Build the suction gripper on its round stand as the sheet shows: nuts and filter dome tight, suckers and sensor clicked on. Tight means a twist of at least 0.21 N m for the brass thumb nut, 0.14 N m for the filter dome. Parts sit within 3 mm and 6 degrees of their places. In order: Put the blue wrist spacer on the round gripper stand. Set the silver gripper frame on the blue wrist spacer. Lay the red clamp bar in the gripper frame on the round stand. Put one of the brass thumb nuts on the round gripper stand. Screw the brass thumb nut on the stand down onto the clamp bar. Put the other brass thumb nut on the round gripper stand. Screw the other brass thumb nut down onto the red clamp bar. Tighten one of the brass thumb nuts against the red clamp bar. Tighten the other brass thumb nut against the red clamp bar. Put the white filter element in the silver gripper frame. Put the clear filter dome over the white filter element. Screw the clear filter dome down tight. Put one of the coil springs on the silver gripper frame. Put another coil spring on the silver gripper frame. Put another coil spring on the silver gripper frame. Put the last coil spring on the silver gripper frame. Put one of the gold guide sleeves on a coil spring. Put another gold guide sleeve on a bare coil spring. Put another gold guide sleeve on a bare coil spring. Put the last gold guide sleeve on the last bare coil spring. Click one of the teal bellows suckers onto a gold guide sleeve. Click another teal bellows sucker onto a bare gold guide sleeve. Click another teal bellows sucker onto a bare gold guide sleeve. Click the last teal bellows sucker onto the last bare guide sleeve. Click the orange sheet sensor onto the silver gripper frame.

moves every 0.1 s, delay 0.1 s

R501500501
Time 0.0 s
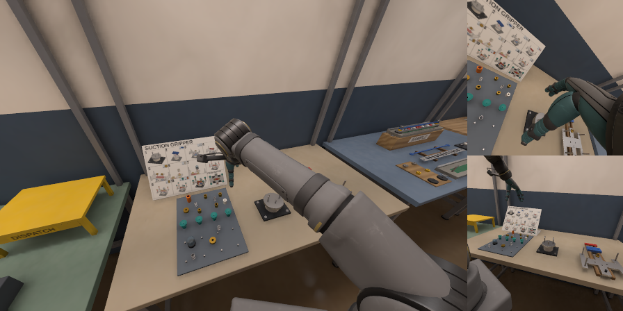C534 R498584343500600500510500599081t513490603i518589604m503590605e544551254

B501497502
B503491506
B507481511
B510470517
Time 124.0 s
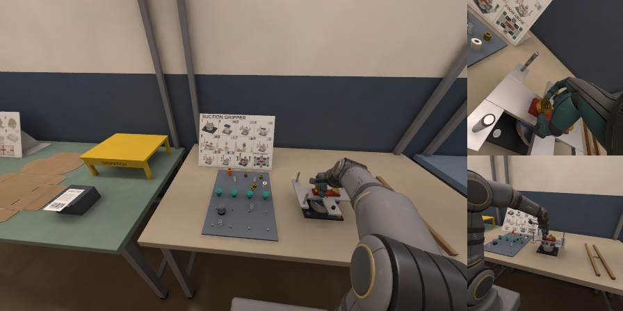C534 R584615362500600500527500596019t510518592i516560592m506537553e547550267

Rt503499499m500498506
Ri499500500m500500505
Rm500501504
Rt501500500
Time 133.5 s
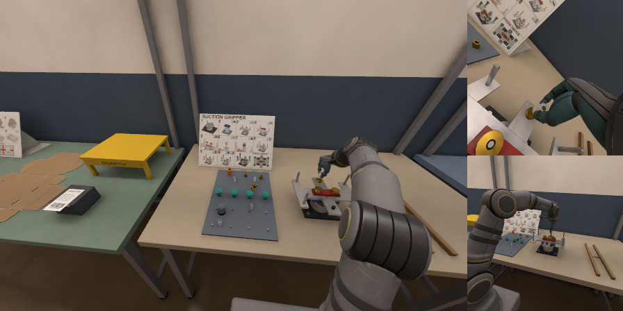C534 R592608380500600500507500600006t513526604i513552605m506538553e555557285

R500508500
R500507500t501510497i501492497
R500505501t500503499i500497499
Rt500499500i500501500
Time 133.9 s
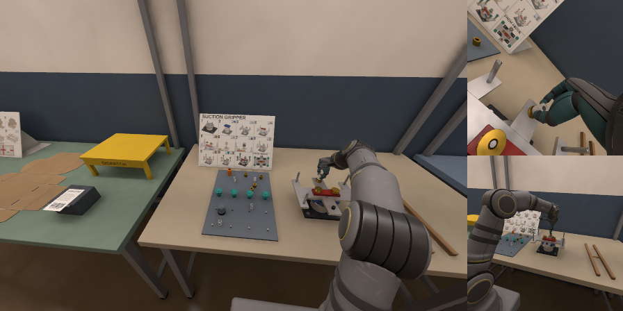C534 R592611380500600500507500600006t513526604i513552605m506538553e556557285

Rt500498500i500501500
Rt500498500i500502500
Rt500498500i500502500
Rt500495500i500505500m500500501
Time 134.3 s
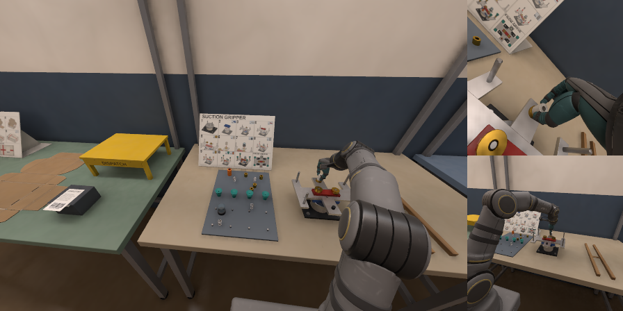C534 R592611380500600500507500600009t513524604i513554605m506538553e556557286

Rt500495500i500505500m500499505
Ri500505500m500500505
Rm500500505
Rm500500505
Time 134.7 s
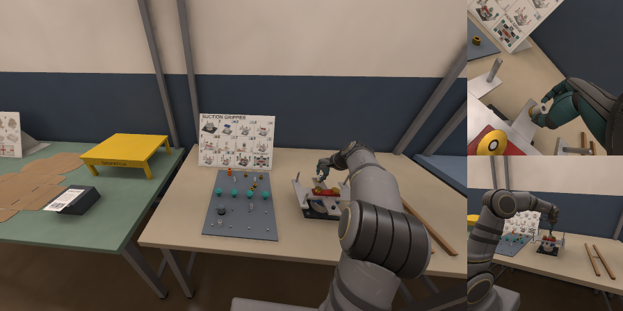C534 R592611380500600500507500600016t513519604i513558605m506537556e556557286

hold
hold
Rm500500502
hold
hold
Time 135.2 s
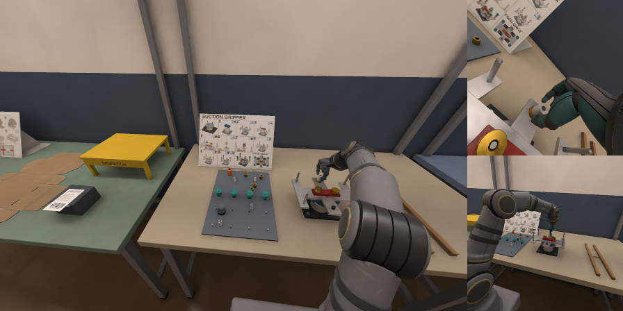C534 R592611380500600500507500600018t513518604i513561605m506537562e556557286

R499488499t500494500i500506500
R496475499t500492500i500508500
R484463496500499500500
R469459492500498500500
R452466488500496500500
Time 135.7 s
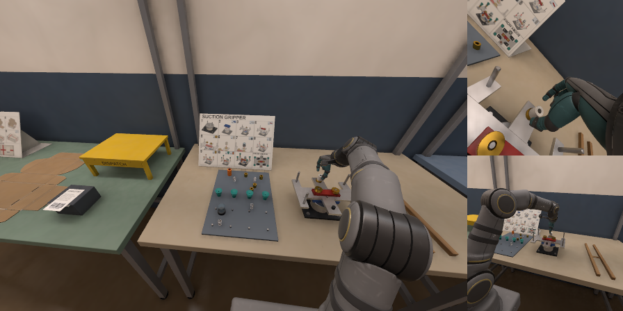C534 R591606379500600500507500600027t513512604i513567605m506537563e555557285

R440476486500494500500
R433488484499492500500
R430495484499491500500
R429501483500491500500
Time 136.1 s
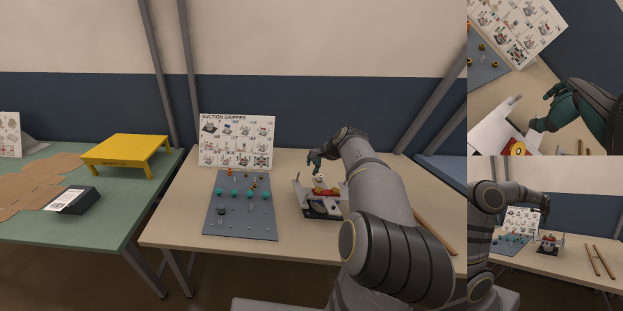C534 R575597375500600500501500600030t513510604i513568605m506537563e549553276

R429505483500491500500
R429509483500491500500
R430511483499491500500
R430513483499491501500
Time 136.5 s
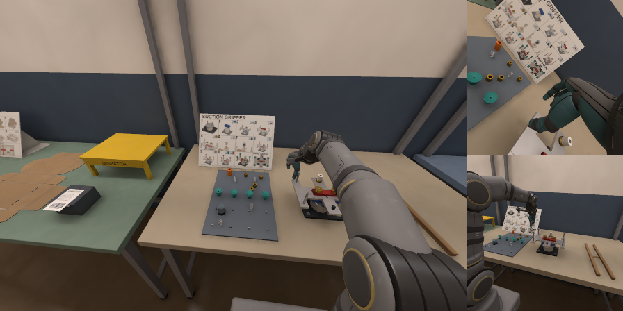C534 R556598371500600501493499600030t513510604i513568605m506537563e545550267

R431515483500491501500
R431517483500491500500
R431519484500491500500
R432520484500491500500
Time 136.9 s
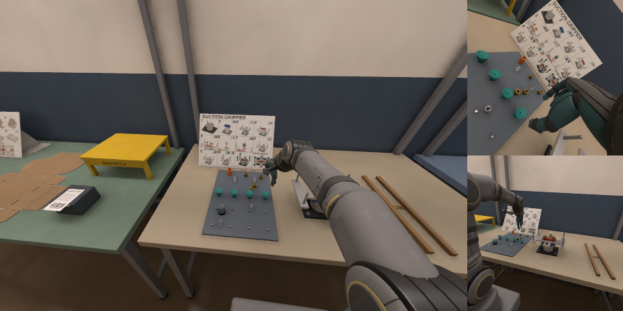C534 R535602365500600500484500599030t513510604i513568605m506537563e543550261

R432522484500491500500
R433523484500491501500
R434525484500492501500
R436528484499494501500
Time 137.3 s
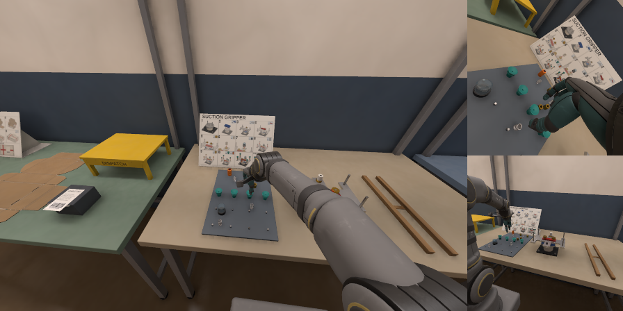C534 R514608360501600501475500597030t513510604i513568605m506537563e541550260

R440531485500496500500
R453532489
R468531492
R483522496
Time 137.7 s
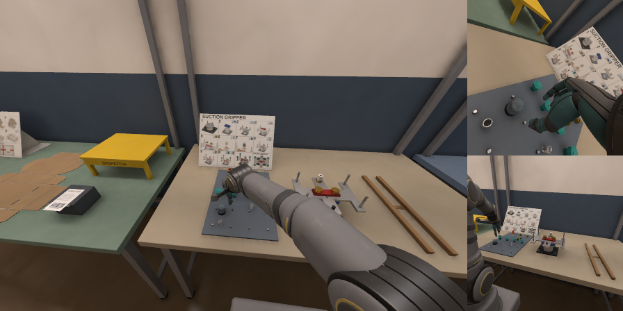C534 R494617355501600500469500595030t513510604i513568605m506537563e539550264

hold
hold
R500501500
hold
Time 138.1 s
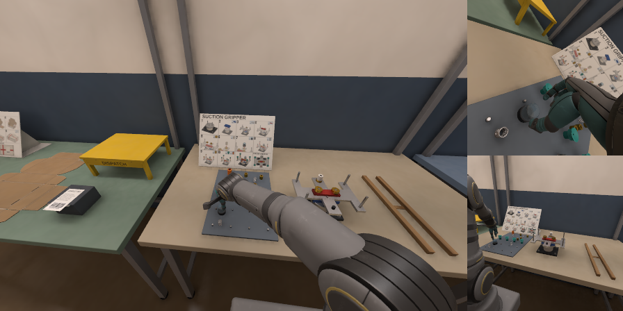C534 R488624353501600501468500595030t513510604i513568605m506537563e538550267

hold
R501507500499500501500
R500514500499499501500t500504500i500497500
R500520500t500510500i500491500
R500520500t500513500i500488500
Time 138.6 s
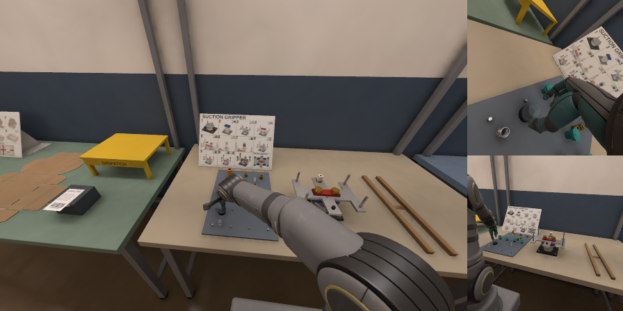C534 R488625353500600500468500595029t513511604i513568605m506537563e538551268

R501514500t500512500i500488500
R501508500t500502500i500498500m500500499
Rt501506498i501494498m500500498
Rt502511497i502489497m500500497
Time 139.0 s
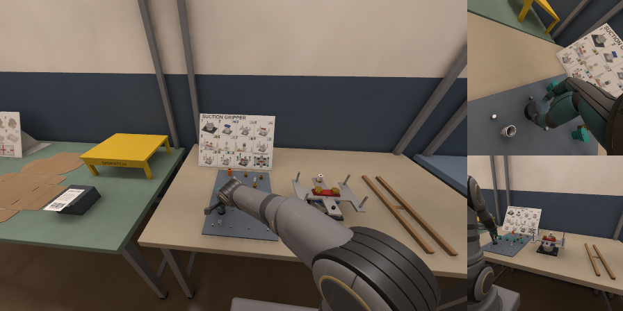C534 R487630353500600500467500594016t512520605i512560606m506537563e538551270

Ri502488497
Rt501513497i501487497m500500497
hold
Rm500500497
R501499500i502488497
R502490500
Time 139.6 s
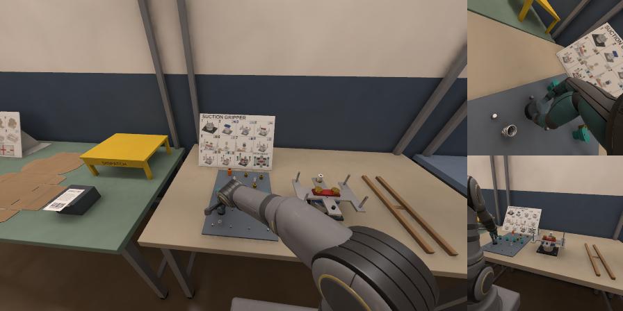C534 R487631353500600500467500594014t512521604i512558605m506537558e538551270

R506479501m500500497
R517465505500499500500t501508499i501492499
R531456508500498500500t501505499i501495499
R546454511500496500500m500501499
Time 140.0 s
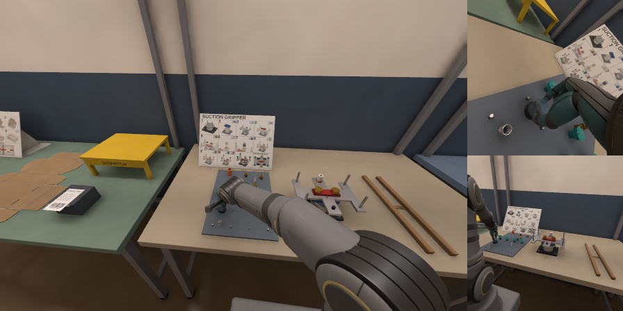C534 R488627353500600500467500594015t512521604i513558605m506537555e538551267

R556455514500494500500i501495499
R564460515500492500500
R567464517500491500500t500507499i500494499
R570468517500490500500t501508498i501492498
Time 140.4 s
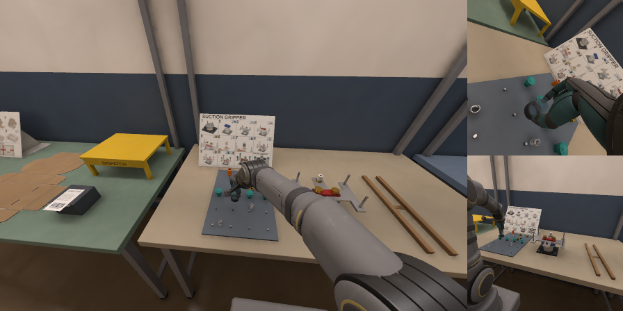C534 R504612357500600500463500593016t513520604i513559605m506538554e541550262

R571471517500490500500t501509498i501491498m500500499
R572473517500490500500t501511498i502489498
R573475518500491500500t501512497i502488497
R573477518500491500500
